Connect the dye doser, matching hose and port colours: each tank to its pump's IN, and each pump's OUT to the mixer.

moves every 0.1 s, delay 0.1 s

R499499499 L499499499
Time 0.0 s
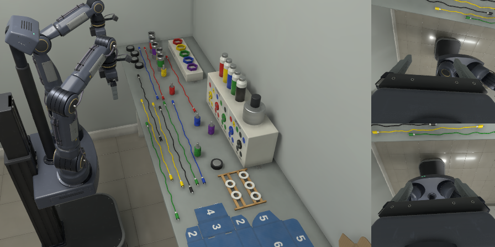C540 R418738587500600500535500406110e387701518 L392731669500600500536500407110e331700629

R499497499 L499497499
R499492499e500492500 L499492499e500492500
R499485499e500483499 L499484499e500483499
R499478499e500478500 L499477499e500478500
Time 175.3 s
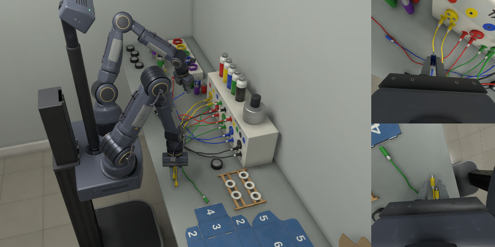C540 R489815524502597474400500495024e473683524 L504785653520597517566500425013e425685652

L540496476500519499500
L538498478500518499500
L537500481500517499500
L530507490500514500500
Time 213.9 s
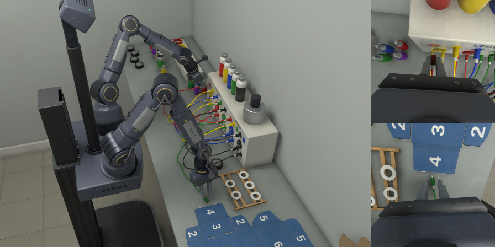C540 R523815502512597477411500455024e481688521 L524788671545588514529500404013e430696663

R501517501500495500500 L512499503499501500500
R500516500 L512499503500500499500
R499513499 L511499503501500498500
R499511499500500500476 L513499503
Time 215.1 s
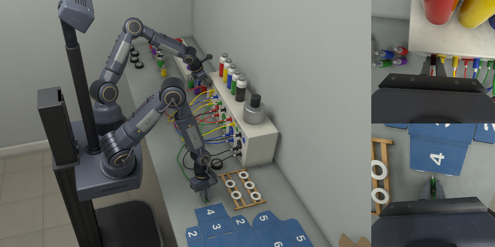C540 R523824502512597477413499450013e489694524 L530787673544589513529500404013e434699664

L497499497500501500500
hold
hold
L497499497500500501512
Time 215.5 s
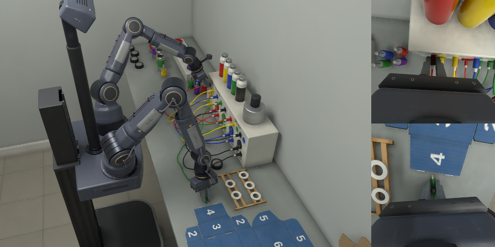C540 R523824502512597477413499450013e489694524 L530787673545588513529500404013e434699664

hold
hold
hold
hold
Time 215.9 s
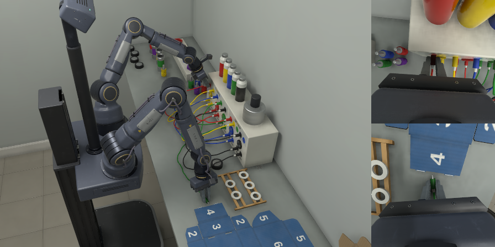C540 R523824502512597477413499450013e488694524 L529788672544589514529500404017e434699664

hold
R500499499500499500500 L499497499
R501490501500496500500 L496488499500499500500
R501477504500492500500 L493478498500497499500
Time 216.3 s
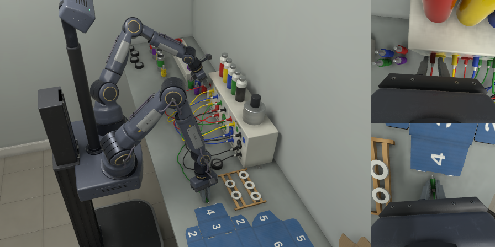C540 R524822503513597478415500448013e487693523 L529786672544589514530500404025e433697664

R502463509500487500500 L491478499500491499500
R503455512500484500500 L490486501500486500500
R505455516500483500500 L487497506500483500500
R506457519500482500500 L482504510500482500500
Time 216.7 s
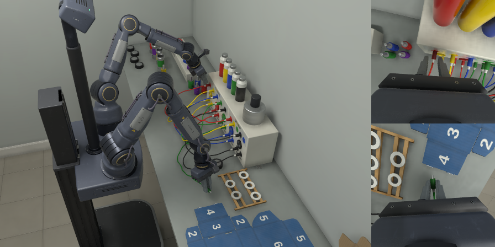C540 R525805508518597481428500431013e473682515 L524780673541589521546500411025e430692659

R507461522500482500500 L478509512500482500500
R508464526500482500500 L476511513500482500500
R508470529500482500500 L476513513501482500500
R510473532500482500500 L476514513501481500497e501499497
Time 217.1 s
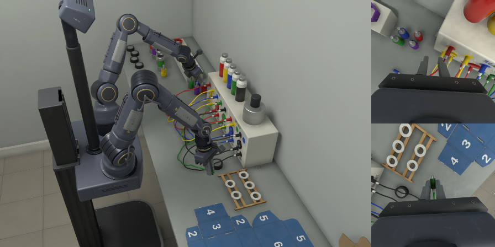C540 R528790519522597487449500414013e463677509 L515785678534588532568500427025e429689655

R510479536500482500500 L476514513500481500500
R511483540500482500500 L475514514500482500500
R512488545501482500500 L474514514500482500500
R513493548501482500500 L474515513500482500500
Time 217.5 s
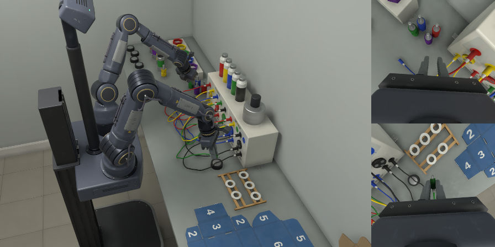C540 R533783533525597492471499404013e463677510 L506790684526588539584500445022e430689655

R513498549500483500500 L475515512500482500500
R514500550500482500500 L475515513500482500500
R514501551501482500500 L474516513500482500500
R515502550501482500500 L473516513500482500500
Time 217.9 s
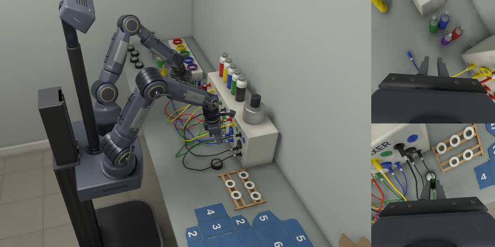C540 R539782555525597498497499400013e469680518 L495797689514588544595500469022e431690655

R516504547501482499500 L474515512500481500500
R517506541501483499500 L475516512500481500500
R517510528500487500500 L475517511500482500500
R517513514500491500500 L476517511500483500500
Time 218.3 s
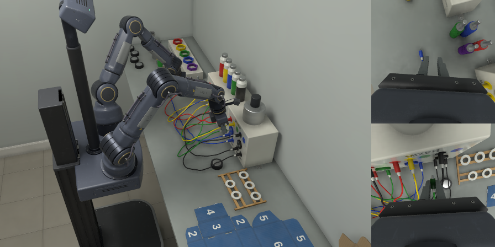C540 R547785575525597505524499403013e480688528 L483805696500588547600500500022e435692656

R514510506501495500500 L477517510500483501500
R510504502501498499500 L481516508501484500500
R505500500 L487513505501488500500
L493510502500492500500
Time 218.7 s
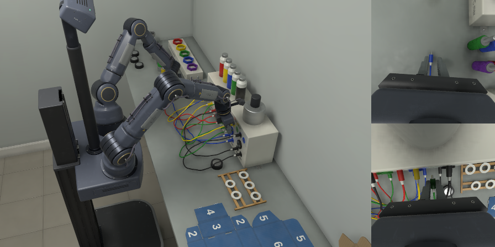C540 R552788577525597507529500404013e484692530 L476812699490588546598500522022e439696658

L496505500
hold
hold
L500499499
R500500499 L500501499
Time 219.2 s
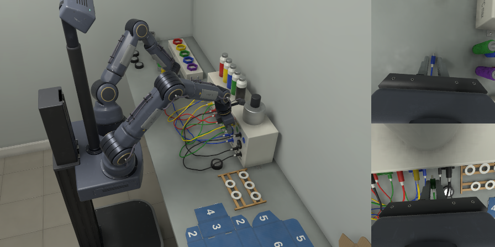C540 R552788577525597507529500404013e484692530 L475814700488588545597500525022e440697658

R505499500 L500507499500502500500
R510499501 L500513500500504500500e506508506
R512499502 L499516500500504500500e507510506
R512499503 L499515500
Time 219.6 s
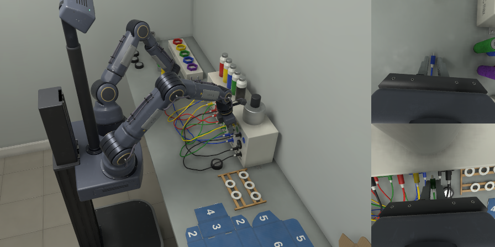C540 R554788577525597507528500404013e486693530 L475817700489588546597500523022e441699659

R511499503501500498500 L499513499500501500500
R513499502 L500510499500501500479
R516499503501500497500 L500506499
R519499504501500496500
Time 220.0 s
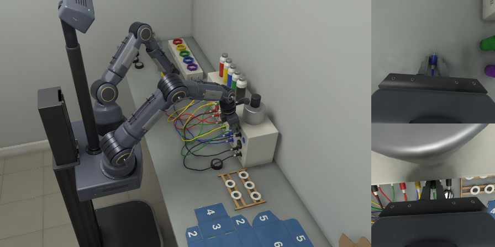C540 R557788579525597507529500404013e488695531 L474823700490588546598500520022e444703660

hold
R515499503 L501501500500500500500
R506499500501500497500
R498499498501500499500
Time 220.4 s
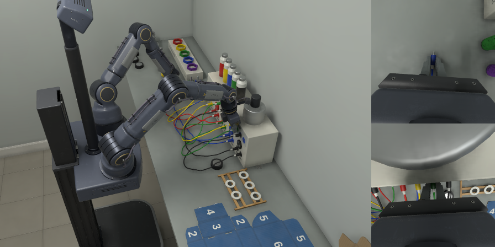C540 R558788579524597507529500404013e489697532 L474823699491588546598500520013e445703660

R496499498
hold
hold
hold
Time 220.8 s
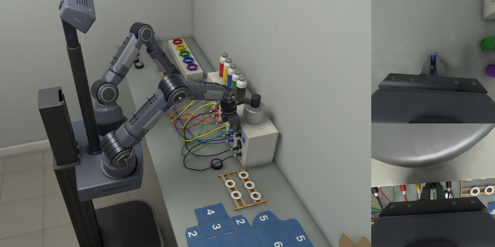C540 R558788579525597508529500404013e488695531 L475823700490588546598501520013e445703660

R497499498499500500511
hold
hold
R497499498500500501500
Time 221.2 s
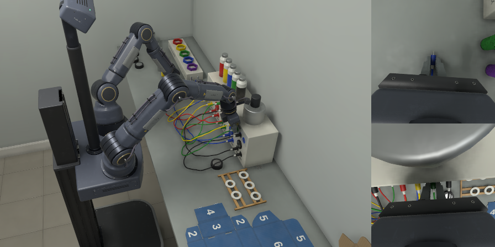C540 R558788579525596507529500404017e488695532 L475823700490588546598500520013e445702660

hold
hold
R497493499 L495497497499499499500
R494482498 L487491492496496499500
